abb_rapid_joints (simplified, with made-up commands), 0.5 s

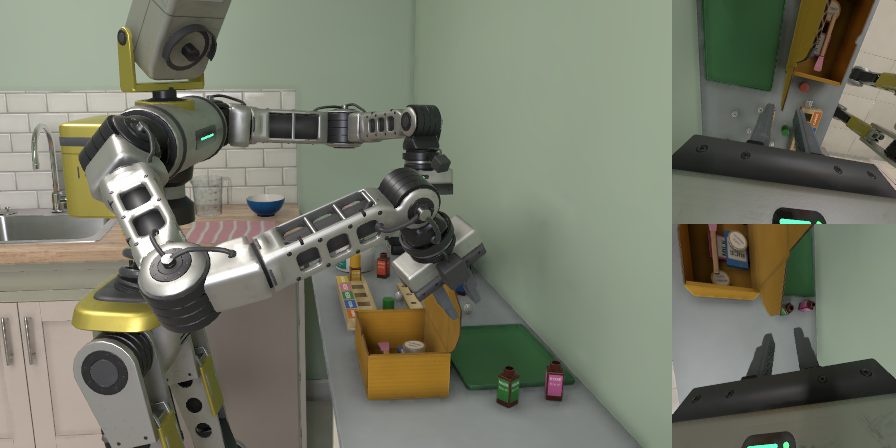R joints 48 50 -33 90 80 -78 -94, 547 -257 1027, 37 47 -80, 78 32 54, 28. L joints 85 27 -79 86 87 -91 -21, 495 79 1036, 3 -13 -99, -98 -18 0, 28. Torso joints 470. Base. Camera 471 -1163 1366, -11 96 -25, 99 11 0
T_ROB_R: MoveAbsJ [48.3,49.6,-33.1,90.3,80.0,-78.3,-93.5], v10, fine, tool0;
T_ROB_R: g_MoveTo 28.3;
T_ROB_L: MoveAbsJ [84.8,26.9,-78.9,86.3,87.5,-91.1,-20.6], v10, fine, tool0;
T_ROB_L: g_MoveTo 27.6;
Set_torso [470.0];
Set_base [0.0,0.0,0.0];

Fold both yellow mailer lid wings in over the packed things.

T_ROB_R: MoveAbsJ [63.1,34.1,-38.3,53.6,89.4,-100.7,-89.1], v300, fine, tool0;
Set_base [0.1,0.0,0.0];
